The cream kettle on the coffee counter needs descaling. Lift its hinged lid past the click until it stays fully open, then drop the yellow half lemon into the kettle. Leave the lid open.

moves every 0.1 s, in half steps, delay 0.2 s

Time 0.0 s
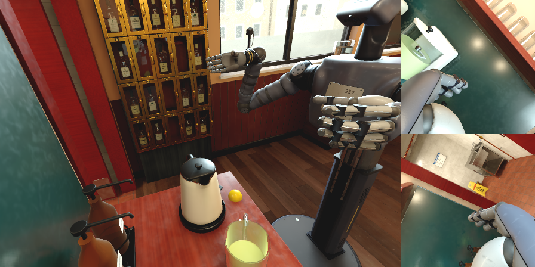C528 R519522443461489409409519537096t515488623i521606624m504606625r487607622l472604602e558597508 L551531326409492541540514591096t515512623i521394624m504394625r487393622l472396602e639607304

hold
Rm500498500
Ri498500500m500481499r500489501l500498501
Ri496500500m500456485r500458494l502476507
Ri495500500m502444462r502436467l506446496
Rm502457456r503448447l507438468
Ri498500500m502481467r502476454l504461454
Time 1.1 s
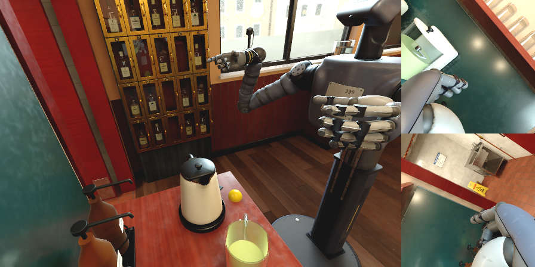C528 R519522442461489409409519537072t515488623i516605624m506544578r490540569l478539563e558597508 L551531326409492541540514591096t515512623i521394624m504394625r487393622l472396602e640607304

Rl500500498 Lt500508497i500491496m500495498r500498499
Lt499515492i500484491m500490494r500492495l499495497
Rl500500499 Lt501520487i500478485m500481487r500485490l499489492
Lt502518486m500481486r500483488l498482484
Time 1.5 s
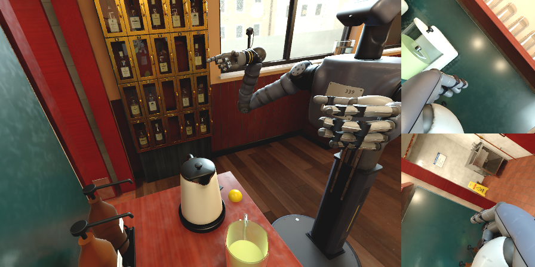C528 R519522442461489409409519537072t515488623i516605624m506544575r490540566l478539560e558597508 L551531326409492541540514591096t515516622i521392623m504391624r487392621l472396602e640607304

Lt500511490i500489489l499486487
Lt499506494m500493494r500492494
Lr500494495l499496495
Rt500501500i500499500 Lt500500499l499497496
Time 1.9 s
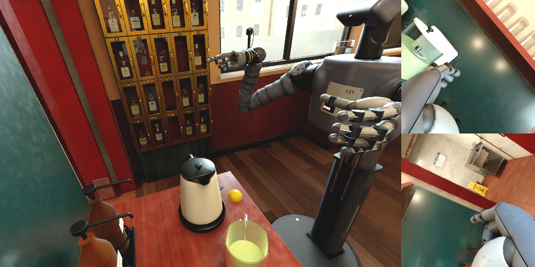C528 R519522442461489409409519537072t515488623i516605624m506544575r490540566l478539560e558597508 L551531326409492541540514591096t516536607i521372609m504371610r487375609l470379588e640607304

R498506493504498499500t500509501i499491501 L496508505
R493516483510494501500t500511501i499489501 L490522512499502497500r500499499
R486528472518490502500t500515501i500484501 L481538521500502494500
R482540463525488500500t500513500i500486500 L474550528501502492500
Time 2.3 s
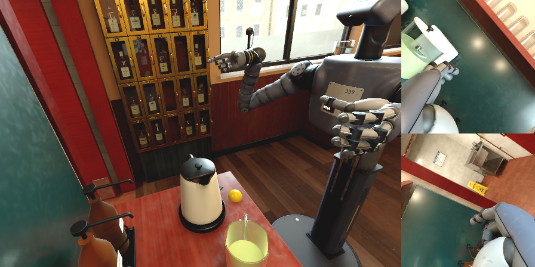C528 R519523441462491408408518536064t515493624i515600625m506544575r490540566l478539560e558597508 L550532326409492541540514591096t515537606i521370607m504370608r487370605l470377586e639608304

R480546456529486501500t500513500i500487500 L469558532499502491500
R477550453531484501500t500513500i500488500 L468564536499502491500e503526530
R478550451533484502500t500508500i500493500m500500499 L468566536499504489500
R478550449534484500500t501522497i502480497m500500497r500501498l501500498 L468566536499504489500
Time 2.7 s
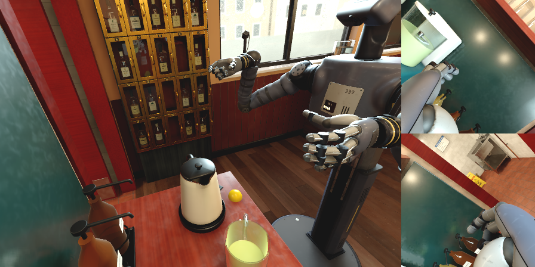C528 R516532433471508405405511530039t515509624i515582625m506544575r490540566l478539560e559597510 L545544332410498543542512590096t515537606i521370607m504370608r487369605l470376585e639613310

R478550449534484500500t500502500i500498500m500499500r500501500l501500500e481486488 L468566536499502489500
R478550449531484501500t500502500i500497500m500500501 L468564536499502491500
R478550449531484501500t499493501i499508501r500500501l500500501 L468566536499504491500
R478548449534484500500 L468566536499504489500
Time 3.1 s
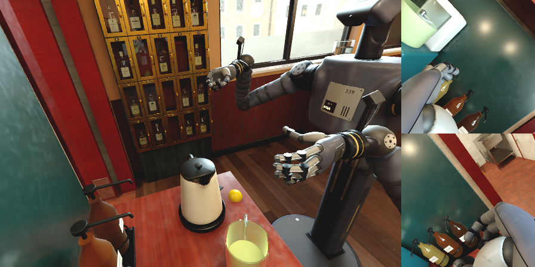C528 R511544422483532407402504520019t516523624i516570624m506543573r490541565l479539559e556594509 L538558340411504545545509589096t515537606i521370607m504370608r487369605l470376585e639619317

R479548447534484500500 L468566536499502489500e497516529
R479550447531484501500 L468564536499502489500
R477550447531484501500 L468564536499504489500
R477550447533484502500 L468566536499504489500
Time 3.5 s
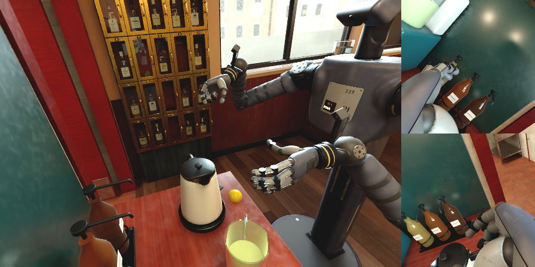C528 R507556411493553416400500508027t515518624i515576625m506544575r490540566l479539560e551590504 L530573348412511546547506588096t515537606i521370607m504370608r487369605l470376585e639623325

R479550447533484502500 L468566536499504491500
R479550447531484501500 L468564534499502491500e493510527
R480548450531484501500 L469560532499502491500
R482544452529486501500e481488448 L471556531499502491500
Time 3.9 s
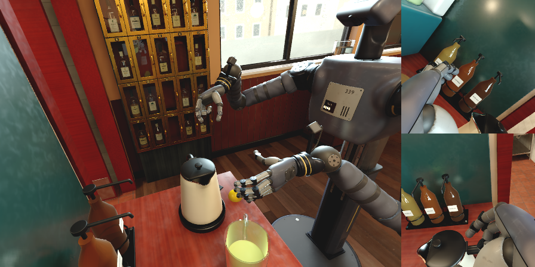C528 R502568400502572431400498495027t515518624i515576625m506544575r490540566l479539560e545586496 L523587356415518549550503586096t515537606i521370607m504370608r487369605l470376585e639627332

R486536460523488501500 L477548526501502492500
R491528470516492501500 L483536520500502494500
R495518482510496501500 L489522513
R498506493504498499500 L496508507
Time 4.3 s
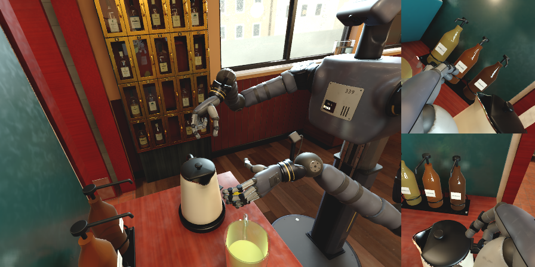C528 R499577391508584446401500484027t515518624i515576625m506544575r490540566l479539560e541583485 L517599362416523550551500586096t515537606i521370607m504370608r487369605l470376585e637628337

R500500500502500501500
hold
R500500500t500502500
R494504494t500506500i500496500 L492504499
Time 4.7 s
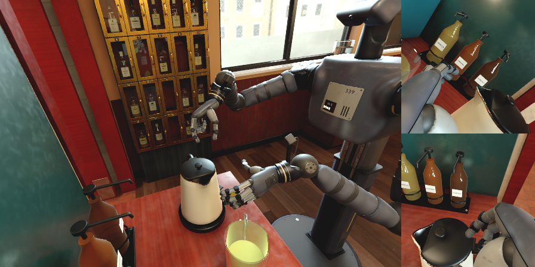C528 R499579389509586450401500483027t515518624i515576625m506544575r490540566l479539560e540582482 L516601364417524550552500586096t515537606i521370607m504370608r487369605l470376585e636629339

R486510483500498500500t502520496i502482497m500500497r500500498l500500498 L474510502
R478518470t500506499i500494499m500500499r500500499l500500499 L457518509500498500500e467498517
R471526459500496500500t502518495i502482495m500500498r500500498l500500498 L444528518500496500500e457494511
R470534455t499490502i498509502m500500502r500500501l500500501 L438536524501496498500e450488505
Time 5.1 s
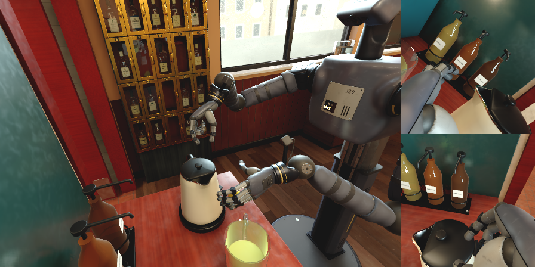C528 R497580387509586450402500482011t516529623i516566624m506544573r490540565l479539559e540582481 L513602364417524550552500586096t515537606i521370607m504370608r487369605l470376585e635629340

R475542452498496499500 L436538530501496498500e444482503
R482544457 L442534530500496500500e448480506
R490540465499498502500 L452528527500496500500e457486516
R497530476499498502500i500501500 L462520520e468492521
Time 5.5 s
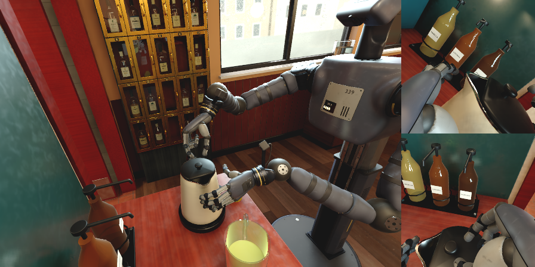C528 R491588377511586450402501479018t515524624i515571625m506544574r490540566l478539559e540584473 L499610369416524548549500587096t515537606i521370607m504370608r487369605l470376585e624626341

R503522484t500499500 L474514515500498500500e479496521
R501512492 L486508510
hold
R500504500
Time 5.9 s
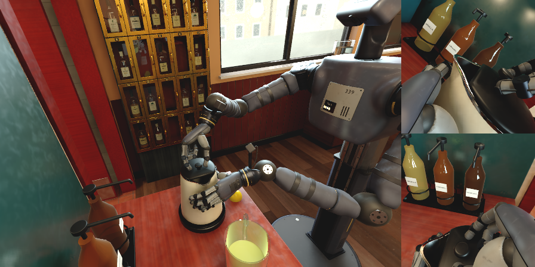C528 R490594372511586450402500478022t515521624i515573625m506544575r490540566l478539559e541586469 L492614373415524546548500588096t515537605i521370607m504370608r487369605l470376585e617624345

R500504500500498500500 Lt499499501
hold
hold
Ri500499500 Li500502502m500501501r500501501l500500501
